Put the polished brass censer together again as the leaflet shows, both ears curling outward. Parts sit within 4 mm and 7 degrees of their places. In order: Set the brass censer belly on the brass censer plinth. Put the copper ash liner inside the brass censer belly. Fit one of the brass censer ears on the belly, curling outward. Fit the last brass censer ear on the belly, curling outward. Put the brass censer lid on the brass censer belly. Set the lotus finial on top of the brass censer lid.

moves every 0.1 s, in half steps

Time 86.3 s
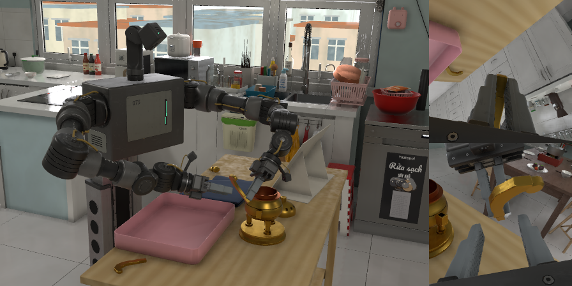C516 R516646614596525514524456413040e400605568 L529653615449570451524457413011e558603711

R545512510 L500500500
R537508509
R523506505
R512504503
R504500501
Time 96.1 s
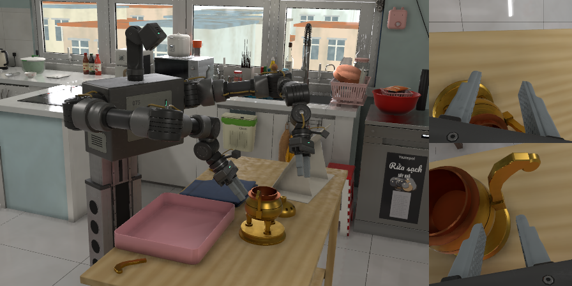C516 R528665652563576483472502404043e464592610 L580647653504588453442464427044e568582745

R472464508e500438510
R487482503
hold
hold
R500500500
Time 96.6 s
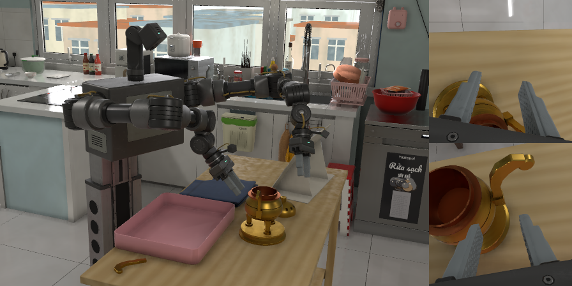C516 R526662652562576483472501404043e464584611 L580647652504588453442464427044e568582745

B497500502
B487500508
B474500518
B461499527
L493492513 B450498535
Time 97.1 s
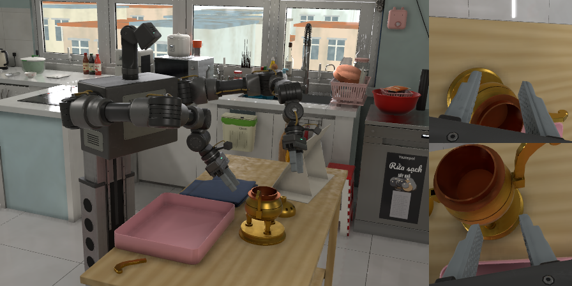C516 R521662667563577487478502402043e462584620 L576648670507589454447464423044e559582759

R493494511 B442498539
B438498541
B437498542
B441498540
B446498536
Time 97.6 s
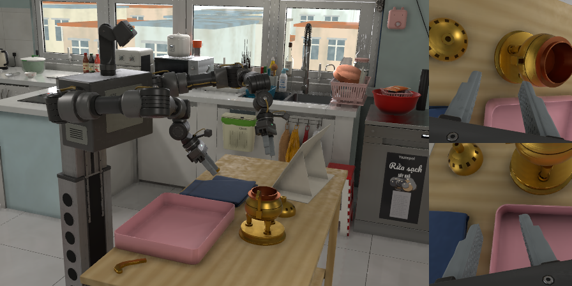C516 R502662704565576496493501400043e452584648 L556647716514588455458464416044e527582800

B455499530
B467499521
L504502493 B481499513
R506504491 L507504489502500500500
hold
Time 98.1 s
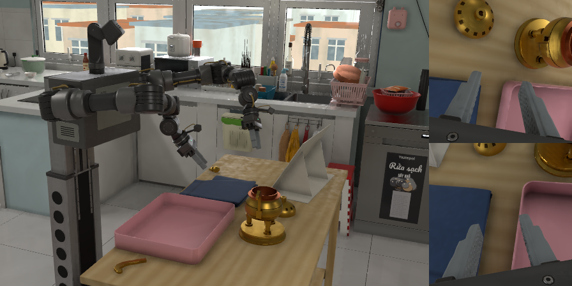C516 R494661717565576500499501400043e446584661 L546646732517588456463464414044e510582818

hold
hold
L495496505
hold
hold
